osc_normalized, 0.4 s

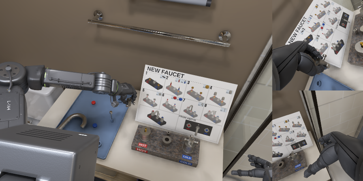R 487 -276 261, 16 74 -66, 92 -36 -18, 81, tips 13 -10 103, 18 89 104, 3 90 105, -11 90 102, -24 88 86. L 552 212 190, 12 2 -99, -91 40 -10, 17, tips 12 -24 104, 20 -53 105, 6 -54 105, -8 -35 48, -18 -34 43. Base. Camera 69 -142 885, 58 38 -72, 56 -83 1

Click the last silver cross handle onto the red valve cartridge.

[0.000, -0.002, -0.001, 0.000, 0.000, 0.000, -1.00, 0.000, 0.000, 0.000, 0.000, 0.000, 0.000, 0.000, 0.000, 0.000, 0.000, 0.000, 0.000, 0.000, 0.000, 0.000, -0.152, -0.514, -0.119, -0.008, -0.008, -0.069, 0.96, 0.000, 0.000, 0.000, 0.000, 0.000, 0.000, 0.000, 0.000, 0.000, 0.000, 0.000, 0.000, 0.000, 0.000, 0.000, 0.000, 0.000, 0.000]
